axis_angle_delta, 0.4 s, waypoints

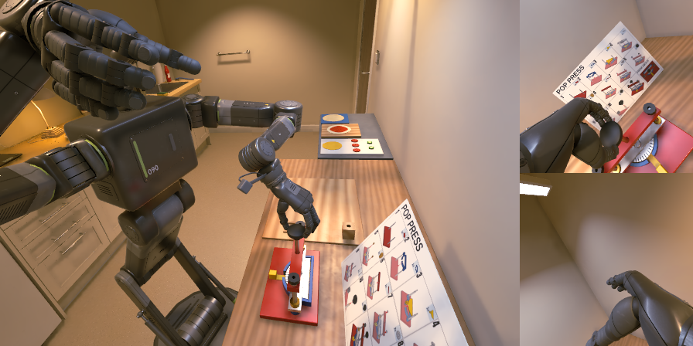R 492 -273 685, 85 35 -39, 45 -88 18, 96, tips 15 -12 123, 21 106 124, 4 106 125, -13 107 122, -28 104 102. L 468 39 221, 0 0 -100, -100 -4 0, 40, tips 15 -19 124, 24 -74 126, 6 -73 125, -11 -43 56, -22 -42 51. Base. Camera 693 -460 716, -47 73 -50, 87 49 -10

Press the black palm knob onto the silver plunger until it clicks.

right position: 0.0 0.0 0.0
left position: 0.0 0.0 -1.2; rotation: 0.26 -0.96 -0.10 0.1; gripper: 2.5; thumb: 0.5 -4.3 -1.6; index: -0.3 2.3 -0.6; middle: -0.1 2.1 -0.8; ring: 0.0 0.0 0.0; little: 0.0 0.0 0.0
base: 0.0 0.0 0.0
